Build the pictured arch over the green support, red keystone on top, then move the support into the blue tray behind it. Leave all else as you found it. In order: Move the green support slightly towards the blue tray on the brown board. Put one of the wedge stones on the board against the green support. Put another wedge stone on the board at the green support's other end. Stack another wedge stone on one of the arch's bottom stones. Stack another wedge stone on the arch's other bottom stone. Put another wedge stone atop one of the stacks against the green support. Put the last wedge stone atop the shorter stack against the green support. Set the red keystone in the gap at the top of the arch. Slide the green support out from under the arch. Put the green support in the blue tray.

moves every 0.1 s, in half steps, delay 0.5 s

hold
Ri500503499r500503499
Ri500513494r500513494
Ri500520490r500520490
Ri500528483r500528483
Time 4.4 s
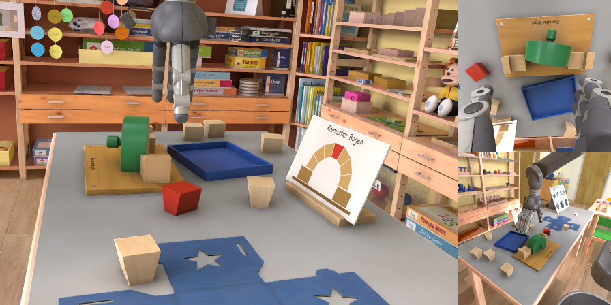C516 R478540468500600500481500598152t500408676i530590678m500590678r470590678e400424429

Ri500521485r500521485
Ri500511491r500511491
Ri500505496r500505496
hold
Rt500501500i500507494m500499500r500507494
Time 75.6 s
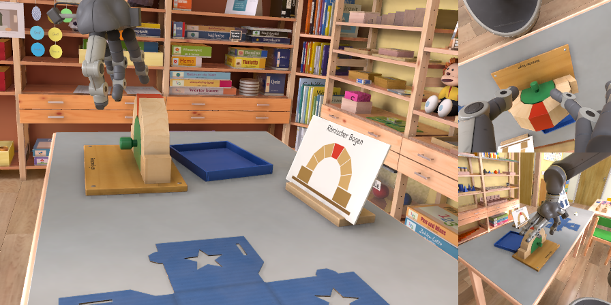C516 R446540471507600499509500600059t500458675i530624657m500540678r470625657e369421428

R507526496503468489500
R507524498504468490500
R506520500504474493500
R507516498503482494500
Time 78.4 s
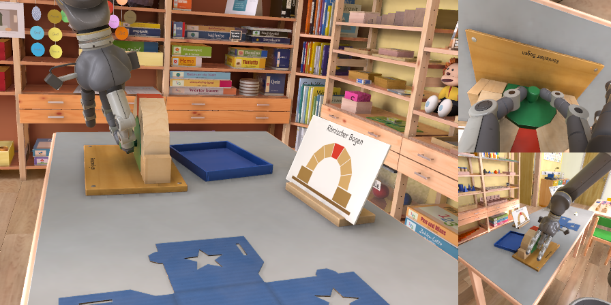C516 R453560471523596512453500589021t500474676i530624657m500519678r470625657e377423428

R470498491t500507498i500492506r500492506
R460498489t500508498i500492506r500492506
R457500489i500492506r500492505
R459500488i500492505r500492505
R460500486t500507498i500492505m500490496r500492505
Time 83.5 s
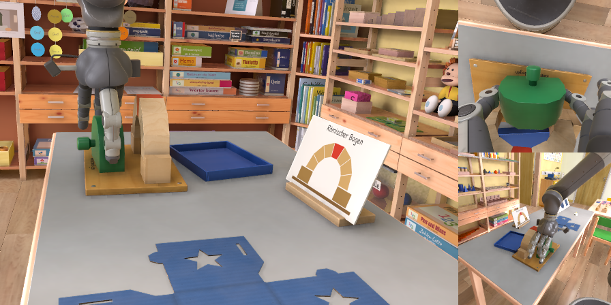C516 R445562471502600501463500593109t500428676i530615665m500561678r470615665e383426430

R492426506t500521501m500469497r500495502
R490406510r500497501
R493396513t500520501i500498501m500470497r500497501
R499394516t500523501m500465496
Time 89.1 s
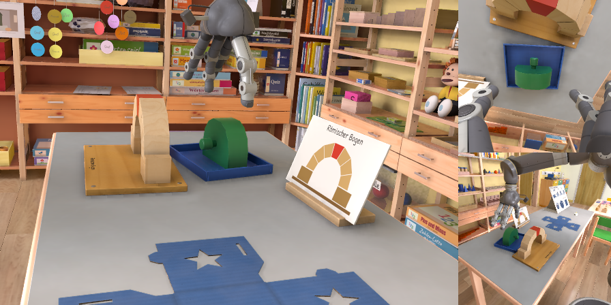C516 R501537492503600502452500588138t500418676i530624657m500579679r470625657e415450441

hold
hold
hold
hold
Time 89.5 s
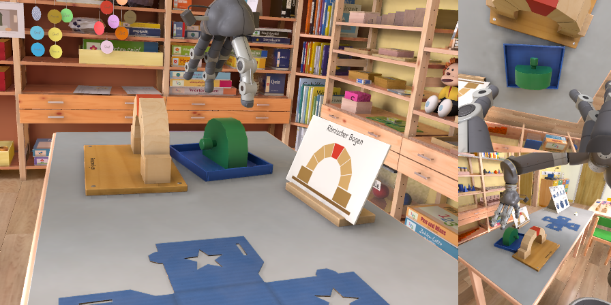C516 R501537492503600502452500588138t500418676i530624657m500579679r470625657e415450441

hold
hold
hold
hold
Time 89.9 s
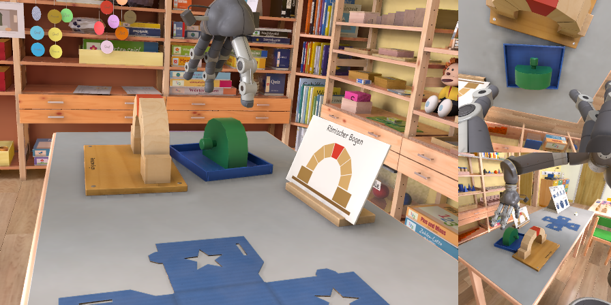C516 R501537492503600502452500588138t500418676i530624657m500579679r470625657e415450441

done
